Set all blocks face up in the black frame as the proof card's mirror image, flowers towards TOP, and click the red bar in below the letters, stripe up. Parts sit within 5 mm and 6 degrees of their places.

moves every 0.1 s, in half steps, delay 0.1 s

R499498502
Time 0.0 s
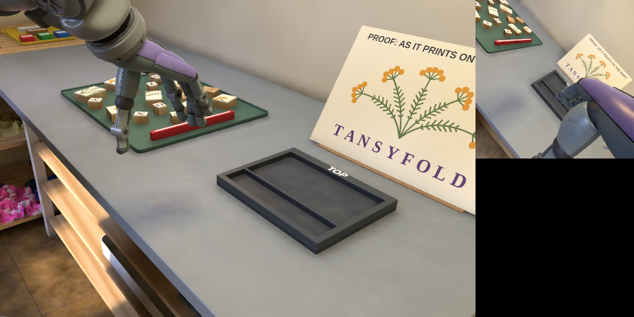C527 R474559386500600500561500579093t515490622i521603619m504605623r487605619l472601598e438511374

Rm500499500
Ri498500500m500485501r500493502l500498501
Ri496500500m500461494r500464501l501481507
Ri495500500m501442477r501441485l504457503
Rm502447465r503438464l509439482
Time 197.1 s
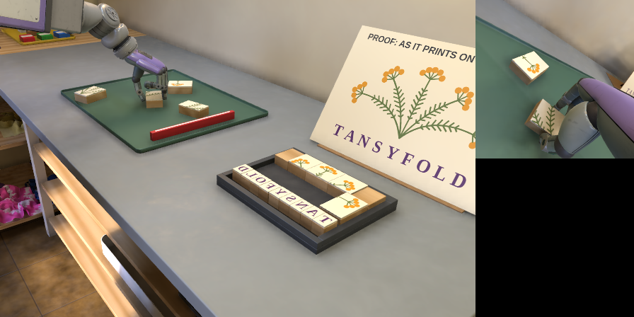C527 R445603541500600500598500520022t515518622i515574623m506536587r492531578l482532570e408545511

Rt501510498i501490499m500498496l502499496
Rt501514498i501490499m500498496r500499496l502500496
Rt501513498m500498496r500499496l502500496
Rt500513498i501488499m500498496r500499496l501499496
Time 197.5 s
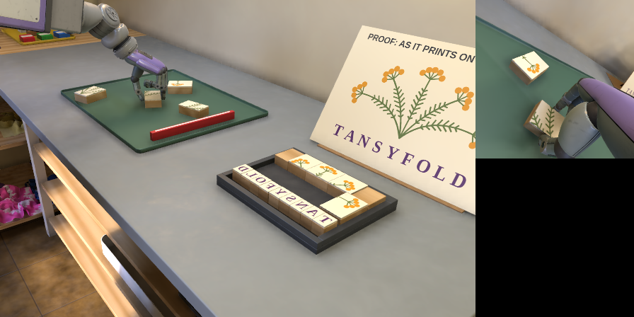C527 R445603541500600500598500519020t515518622i515572623m507534582r492530574l483531565e408545511

Ri501487498m500499496r500499496l501499496
Rm500499496r500499496l500499496
Rt501512498m500499496r500499496
Rm500499496r500499496l500500498
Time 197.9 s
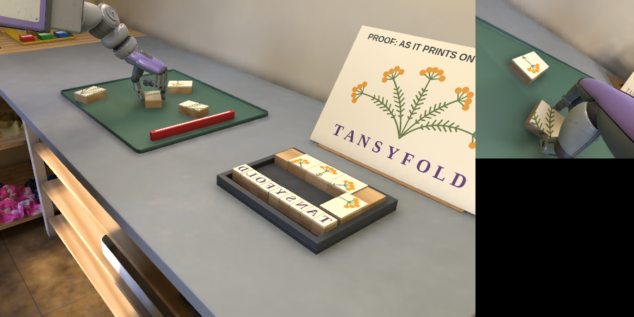C527 R445603541500600500598500519019t515518622i515572623m507533577r492529570l484530560e408545511

R500494498m500499496r500499496l500501498
R500488498
R500478498m500500497r500500497
R501470496
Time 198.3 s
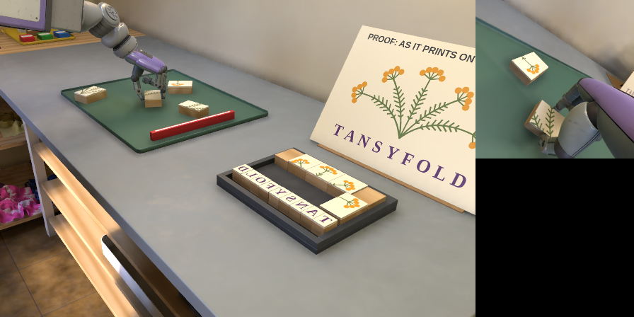C527 R445602541500600500598500519018t515518622i515572623m507532573r492528566l483531557e408544511

R504464491500502500500
R512460482500504500500m500501498r500501498
R523464466500508498500
R535470450501512496500
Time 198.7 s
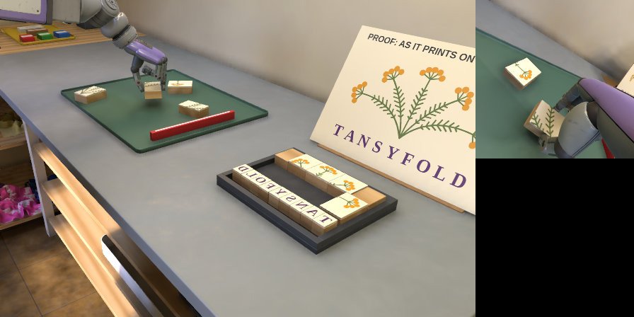C527 R447594539500600500598500518019t515518622i515572623m507532571r492528565l483531557e409538508

R551474429501518494500
R563478413500522492500
R569488402500524492500
R572496396500526492500
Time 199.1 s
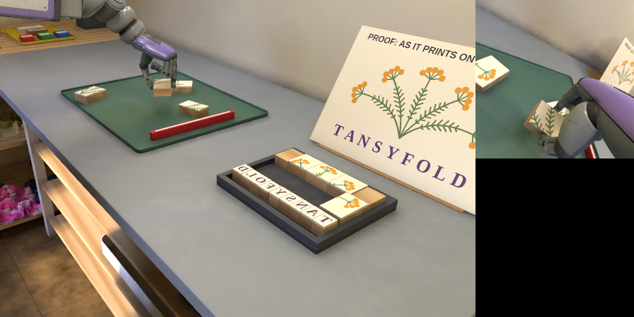C527 R458590524504600500600496504019t515518622i515572623m507533570r492529564l483531557e416535497

R574500395500526492500
R574500399498526491500
R574498397498528491500
R574498397498528491500
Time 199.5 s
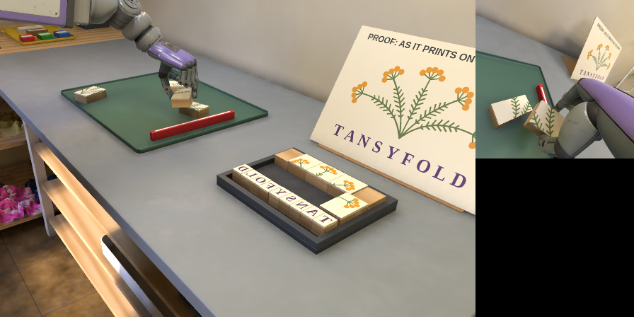C527 R473590503509600499599491486019t515518622i515572623m507533570r492529564l483531557e425536484

R574500397496526491500
R574500397496526491500
R574500397496526491500
R574500399496526491500
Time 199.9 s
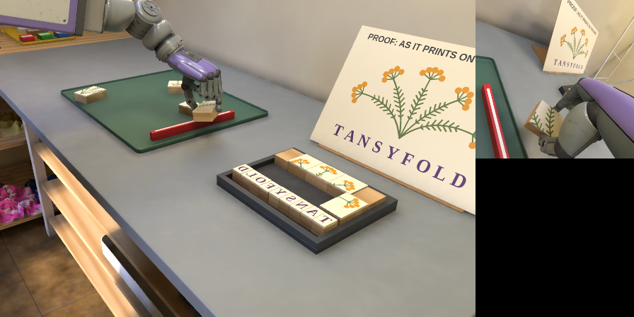C527 R489589482514599495594485468019t515518622i515572623m507533570r492529564l483531557e437538473

R574500399496528491500
R574500399496528491500
R574500399494526491500
R576500397493526493500
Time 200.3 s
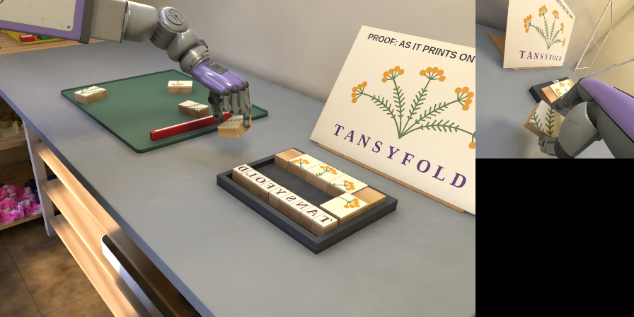C527 R504590460518598490585479451019t515518622i515571623m507533570r492529564l483531557e450540463

R576500399493526493500
R576498399493526493500
R574498399493528493500
R573500401493526493500
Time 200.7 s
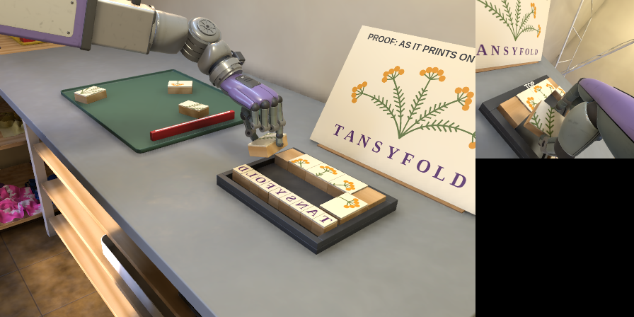C527 R520590439520597483574474437019t515518622i515571623m507533570r492529564l483531557e467542453

R565500411493524493500
R556500424495520495500
R543502441495516497500
R531506457496510497500
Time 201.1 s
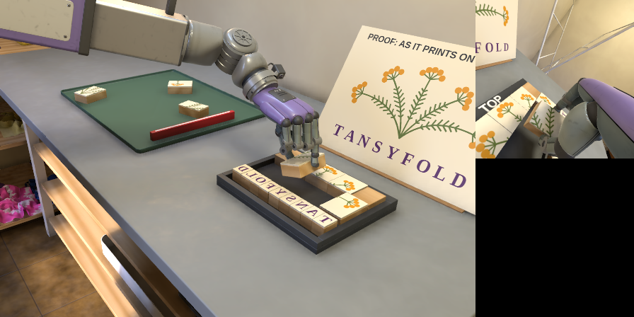C527 R533590422520595477562469428019t515518622i515571623m507533570r492529564l483531557e480544445

R520510473498506498500
R511510486498504498500
R504506493
hold
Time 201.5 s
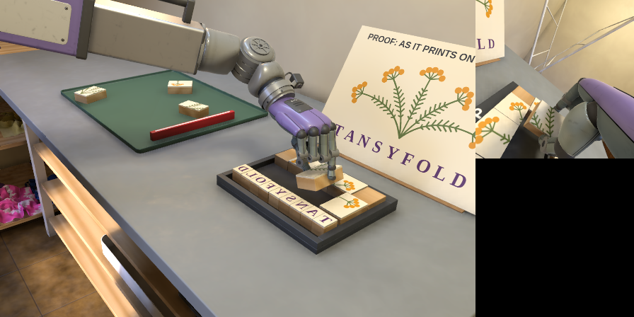C527 R537592417520595474558468425019t515518622i515571623m507533570r492529564l483531557e484547443

hold
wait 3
R498498502
hold
hold
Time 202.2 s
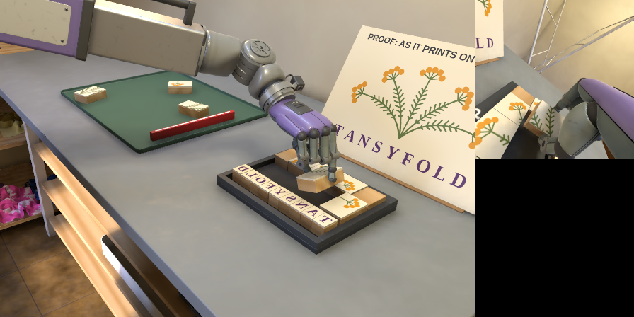C527 R537592417520595474558467425019t515518622i515571623m507533570r492529564l483531557e484547443

R498498500t500512498r499500498
hold
hold
R500500498
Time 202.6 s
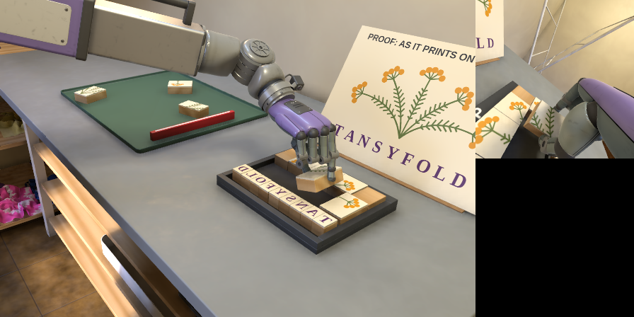C527 R536592417520595474558467425019t514518622i515571623m507533570r492528564l483531557e484547443

R501506496
R501508494498500500500
R501510496
R500510498
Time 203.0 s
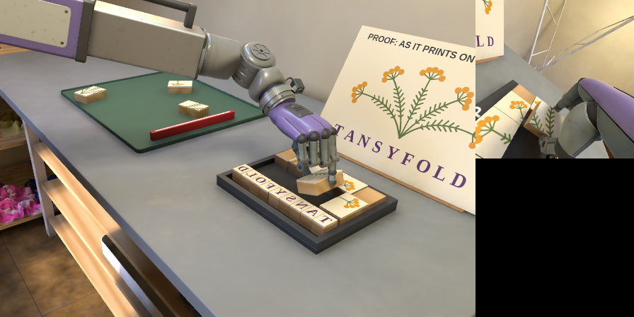C527 R537594416520594473558467426019t514518622i515571623m507533570r492528564l483531557e484549442

R500510500
R500508500
R502506500
R504504501
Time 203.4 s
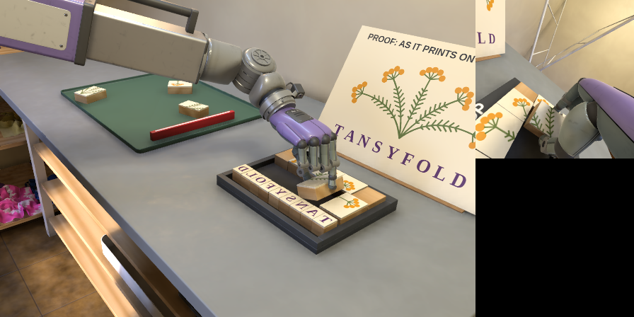C527 R537596416520594473558467426019t514518622i515571623m507533570r492528564l483531557e484551443

R504506501
R502508500
R500510500
R498510498
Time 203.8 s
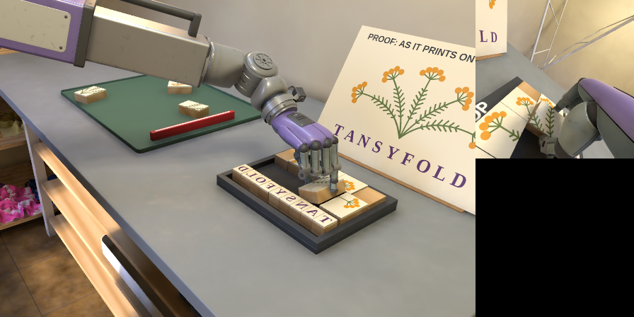C527 R538598416520594473558467426019t514518622i515571623m507533570r492528564l483531557e485552443

R501508496
R501506494t501510498i502491499r500500499
R501504496t500503500i500497500
Rt499500500i500501500r499500500l500500499
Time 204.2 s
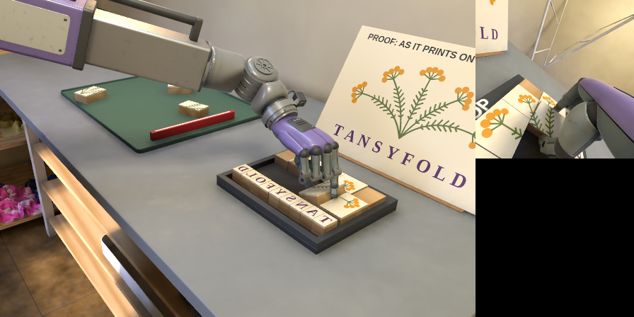C527 R538600416520594473558467426020t515517622i515571623m507533570r492528564l483531557e486554442

Rt500499500r499500500l499500500
Ri500501500r500500499l500500501
R500498498t500499500i500501500r501500500l501500501
Rt500498500i500503500l501500500
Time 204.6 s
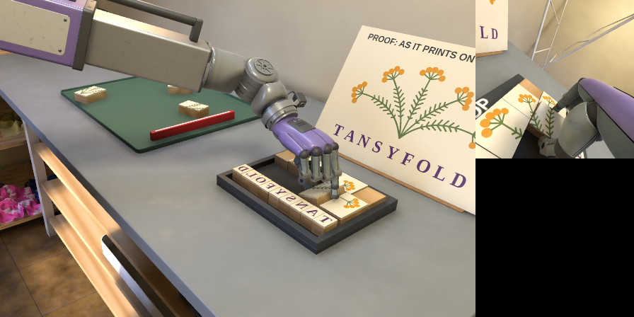C527 R538600416520594473558467426023t514515622i515573623m507533570r492528564l482531557e486554442

Rt500494500i500509500m500500504r500500503l500500502
Rt501492499i500510500m500501505r500499505l500499506
Rt501495500i500508500m500502511r499502509l500500510
Rt501500500m500501507r499501506l500500505
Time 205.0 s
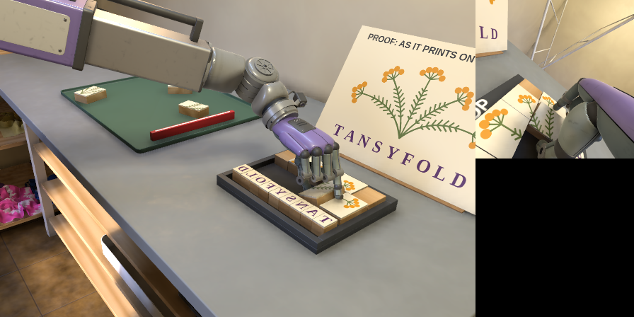C527 R538600416520594473558467426035t515508622i515583623m507533575r492528570l482530562e486554442

R498498500t500503500m500501504r499501504l500502508
R498494500i500501500m500501503r500501503
R496490501502500502500r500501503l500501506
R495488503504500503500m499501503r500501502l500501502
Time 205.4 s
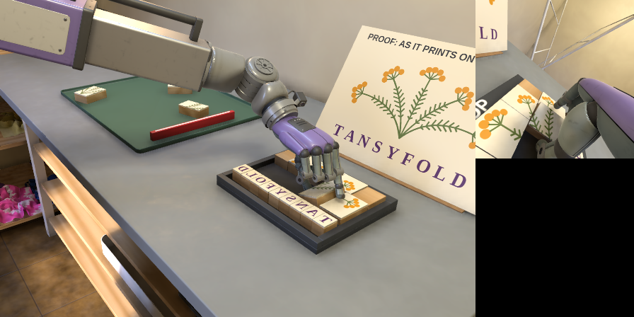C527 R538599416520594474558467426034t515510622i515584623m507535581r492530576l482532568e486553442

R495486503504500501500m499501503r500501502l500501502
R495488503504500501500m500501503
R495490505504500503500m500501503
R494492507505500503500m500501503
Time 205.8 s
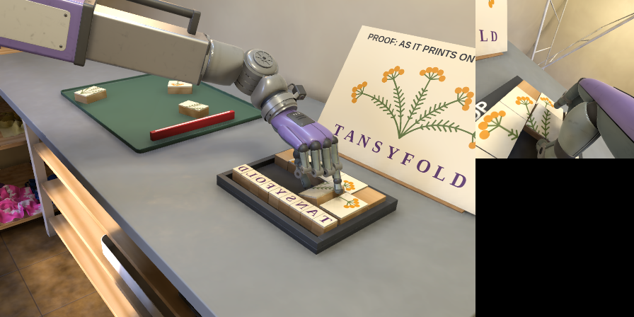C527 R537597417518595476559470425034t515511622i515584623m507536584r492531578l482532570e485550442

R493494507505500503500
R493494507504500503500
R493492507504500503500
R493494507504500503500
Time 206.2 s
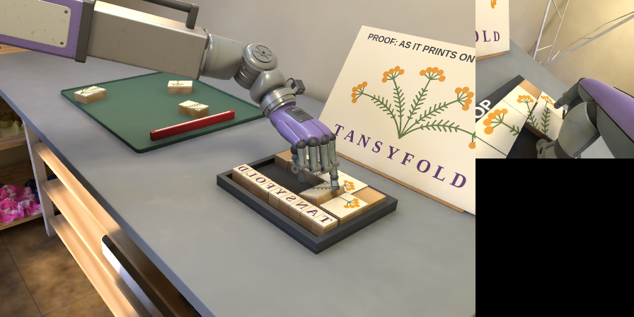C527 R536596419516596479559474424035t515511622i515584623m506536586r492531578l482533570e485548443

R493498507504500503500
R492500509504500503500
R492500509505500503500
R495502505505500503500
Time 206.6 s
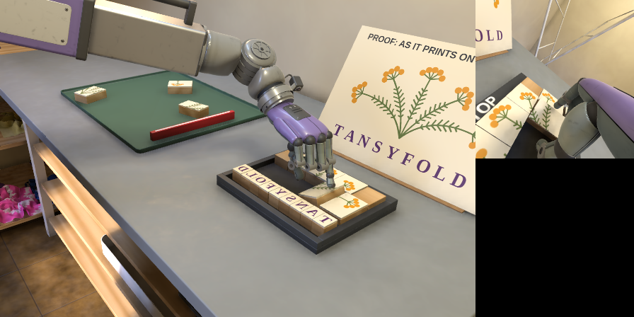C527 R534596421514597482560477423035t515511622i515584623m506536586r492531578l482533570e484547443

R498506500504500503500
R501508496502500502500
R503508495
R503508495
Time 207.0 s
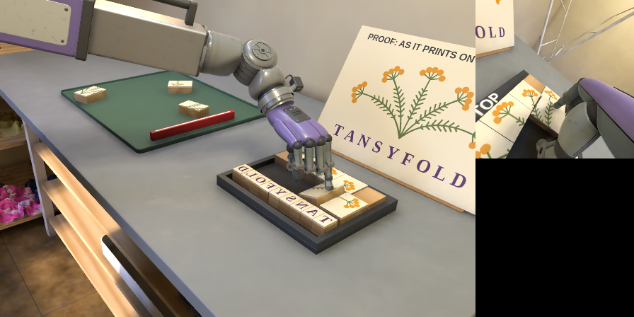C527 R534598420513598484560479423035t515511622i515584623m506536586r492531578l482533570e485548442

R503508495
R503508495
R501506496
hold
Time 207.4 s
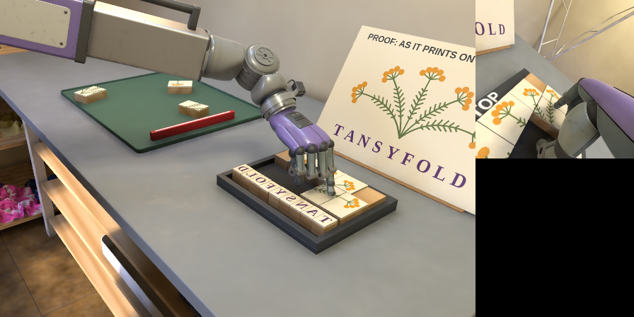C527 R535599419513598484560479423035t515511622i515584623m506536586r492531578l482533570e486549442

R498494500
R500490500
R500488500
R500490498
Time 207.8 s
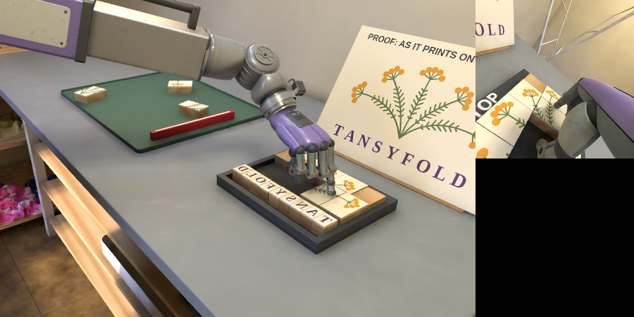C527 R535598419513598484560479423035t515511622i515584623m506536586r492531578l482533570e486548442

hold
R498498500
hold
hold
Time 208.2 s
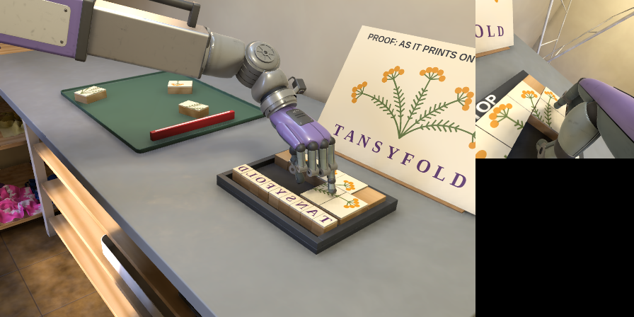C527 R535598419513598484560479423035t515511622i515584623m506536586r492531578l482533570e485548442

R491490506
R480480516
R463474533502498500500
R447474548502496502500
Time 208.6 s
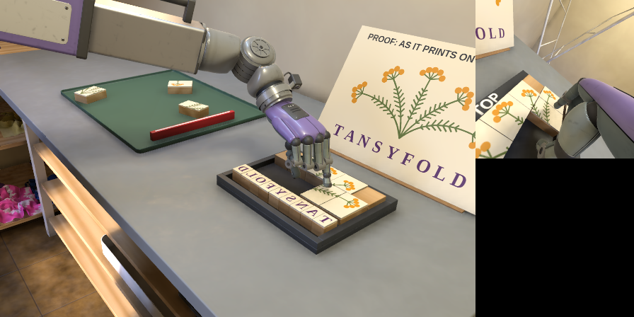C527 R531595423513598484561480423035t515511622i515584623m506536586r492531578l482533570e481545444

R430482565504494503500
R417492577504494503500
R409498584504494503500
R407500587504494503500
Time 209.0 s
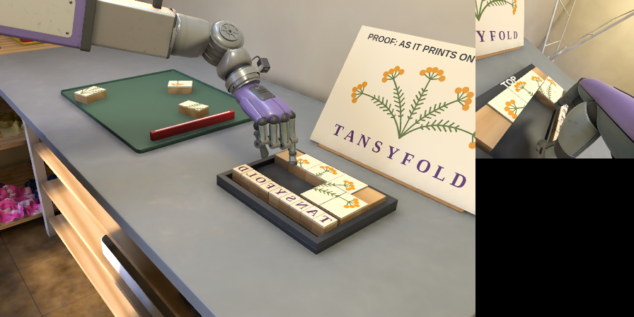C527 R515592439512598486564482425035t515511622i515584623m506536586r492531578l482533570e466542455

R407500585503494505500
R407500585503494505500
R407500587505494505500
R409500588505494505500
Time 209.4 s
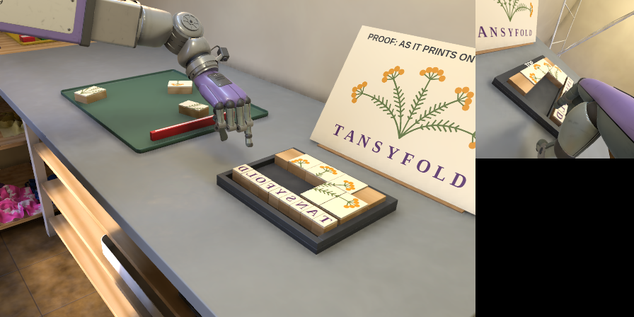C527 R496592457511599489568484428035t515511622i515584623m506536586r492531578l482533570e448541467

R409498588505494505500
R409498588503494505500
R409500586503494505500
R410500584505494505500
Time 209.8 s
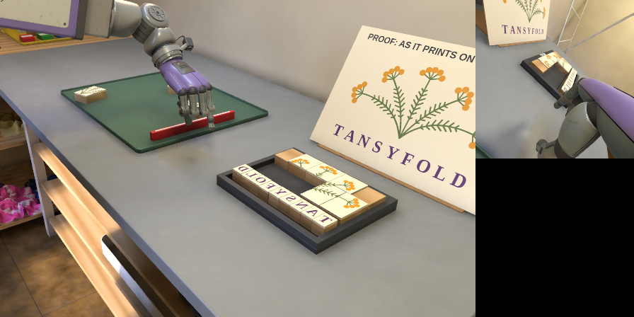C527 R477592475509599491571487431035t515511622i515584623m506536586r492531578l482533570e432539480

R409500586505494505500
R411500586505494505500
R411500586503494505500
R409498586503494505500
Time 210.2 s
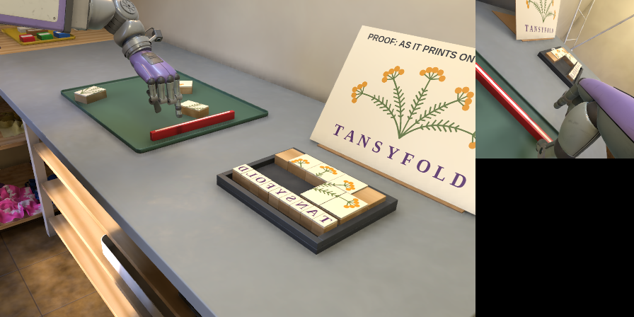C527 R458592493508599493574490434035t515511622i515584623m506536586r492531578l482533570e416539492

R409498588505494505500
R409498588505494505500
R411500586505494507500
R409500586503494507500
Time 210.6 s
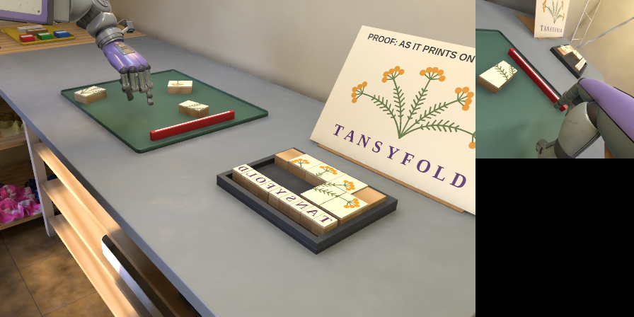C527 R438592511505600496577493437035t515511622i515584623m506536586r492531578l482533570e401538506

R411500586503494505500
R409500588503494505500
R409500588505494505500
R411498584505494505500
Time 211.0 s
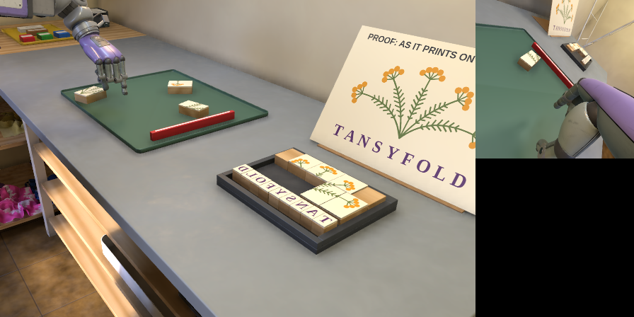C527 R419592529503600498580496440035t515511622i515584623m506536586r492531578l482533570e387537520

R419498579503494505500
R429500569503494505500
R444506554503496505500
R459514539503496505500
